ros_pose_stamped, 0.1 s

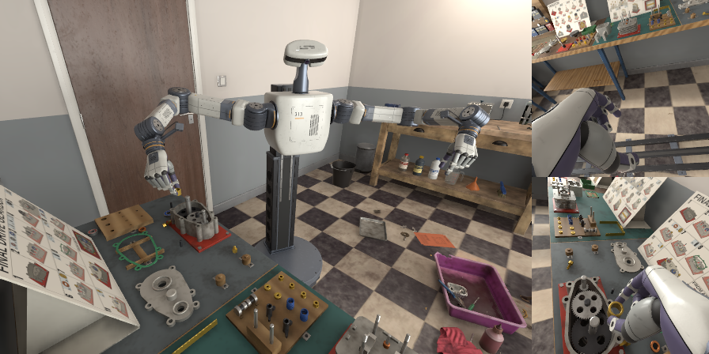R 330 -585 999, 10 36 -93, 96 -27 0, 10, tips 15 29 124, 15 62 125, 7 44 64, -10 41 58, -22 41 52. L 532 380 1025, -19 -24 -95, -77 64 -1, 41, tips 15 -8 124, 15 -85 126, 7 -44 74, -10 -40 66, -22 -39 60. Base. Camera 1119 -567 1379, -85 32 -41, 35 94 1
right_pose: {position: {x: 0.3298, y: -0.5854, z: 0.9987}, orientation: {x: -0.782, y: -0.594, z: -0.149, w: 0.114}}
right_gripper: {position: 0.0099}
right_thumb: {thumb_x: 0.0152, thumb_y: 0.0286, thumb_z: 0.1240}
right_index: {index_x: 0.0153, index_y: 0.0625, index_z: 0.1255}
right_middle: {middle_x: 0.0067, middle_y: 0.0445, middle_z: 0.0641}
right_ring: {ring_x: -0.0100, ring_y: 0.0412, ring_z: 0.0580}
right_little: {little_x: -0.0215, little_y: 0.0408, little_z: 0.0522}
left_pose: {position: {x: 0.5323, y: 0.3798, z: 1.0248}, orientation: {x: 0.418, y: -0.895, z: 0.070, w: 0.140}}
left_gripper: {position: 0.0411}
left_thumb: {thumb_x: 0.0153, thumb_y: -0.0083, thumb_z: 0.1245}
left_index: {index_x: 0.0148, index_y: -0.0853, index_z: 0.1257}
left_middle: {middle_x: 0.0066, middle_y: -0.0436, middle_z: 0.0744}
left_ring: {ring_x: -0.0099, ring_y: -0.0398, ring_z: 0.0658}
left_little: {little_x: -0.0215, little_y: -0.0388, little_z: 0.0598}
base: {forward: 0.0000, left: 0.0000, turn_left: 0.000}

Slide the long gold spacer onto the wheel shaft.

right_pose: {position: {x: 0.3213, y: -0.5601, z: 0.9923}, orientation: {x: -0.834, y: -0.519, z: -0.161, w: 0.101}}
right_gripper: {position: 0.0000}
right_thumb: {thumb_x: 0.0160, thumb_y: 0.0358, thumb_z: 0.1222}
right_index: {index_x: 0.0164, index_y: 0.0549, index_z: 0.1235}
right_middle: {middle_x: 0.0067, middle_y: 0.0450, middle_z: 0.0639}
right_ring: {ring_x: -0.0106, ring_y: 0.0416, ring_z: 0.0575}
right_little: {little_x: -0.0211, little_y: 0.0404, little_z: 0.0526}
left_pose: {position: {x: 0.5327, y: 0.3798, z: 1.0247}, orientation: {x: 0.418, y: -0.895, z: 0.070, w: 0.140}}
left_gripper: {position: 0.0413}
left_thumb: {thumb_x: 0.0153, thumb_y: -0.0086, thumb_z: 0.1245}
left_index: {index_x: 0.0148, index_y: -0.0851, index_z: 0.1257}
left_middle: {middle_x: 0.0066, middle_y: -0.0436, middle_z: 0.0745}
left_ring: {ring_x: -0.0099, ring_y: -0.0398, ring_z: 0.0657}
left_little: {little_x: -0.0213, little_y: -0.0388, little_z: 0.0599}
base: {forward: -0.0001, left: 0.0001, turn_left: 0.000}
